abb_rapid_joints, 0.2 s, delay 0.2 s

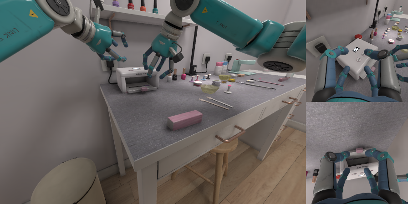R joints 53 55 -29 114 -121 92 -164, 534 -258 849, 47 12 -87, 68 58 45, 52, tips 0 -31 123, 34 0 123, 0 34 123, -35 0 123. L joints 67 -5 -20 69 -145 52 -55, 627 -158 919, 55 -75 -36, -44 -63 64, 53, tips 0 32 123, 35 0 123, 0 -35 123, -35 0 123. Torso joints 296. Camera 160 -45 918, 80 -44 -41, -48 -88 0
T_ROB_R: MoveAbsJ [53.1,55.4,-29.1,114.5,-121.1,92.3,-163.9], vmax, fine, tool0;
T_ROB_R: g_MoveTo 52.2;
T_ROB_R: Set_thumb [0.0,-31.2,123.2];
T_ROB_R: Set_index [34.4,0.0,123.2];
T_ROB_R: Set_middle [0.0,34.5,123.2];
T_ROB_R: Set_ring [-34.6,0.0,123.2];
T_ROB_L: MoveAbsJ [66.9,-4.8,-20.1,69.3,-145.3,52.4,-54.5], vmax, fine, tool0;
T_ROB_L: g_MoveTo 53.3;
T_ROB_L: Set_thumb [0.0,31.6,123.2];
T_ROB_L: Set_index [35.2,0.0,123.1];
T_ROB_L: Set_middle [0.0,-35.2,123.1];
T_ROB_L: Set_ring [-35.2,0.0,123.1];
Set_torso [295.6];

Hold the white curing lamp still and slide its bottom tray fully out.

T_ROB_R: MoveAbsJ [58.6,54.1,-37.0,110.2,-123.1,91.4,-165.4], vmax, fine, tool0;
T_ROB_R: g_MoveTo 35.5;
T_ROB_R: Set_thumb [0.0,-21.1,121.2];
T_ROB_R: Set_index [21.7,0.0,120.1];
T_ROB_R: Set_middle [0.0,21.7,120.1];
T_ROB_R: Set_ring [-21.9,0.0,120.2];
T_ROB_L: MoveAbsJ [71.1,-6.9,-18.9,61.6,-145.6,50.4,-53.1], vmax, fine, tool0;
T_ROB_L: g_MoveTo 37.3;
T_ROB_L: Set_thumb [0.0,22.3,121.2];
T_ROB_L: Set_index [22.4,0.0,121.0];
T_ROB_L: Set_middle [0.0,-22.4,121.0];
T_ROB_L: Set_ring [-22.4,0.0,121.0];
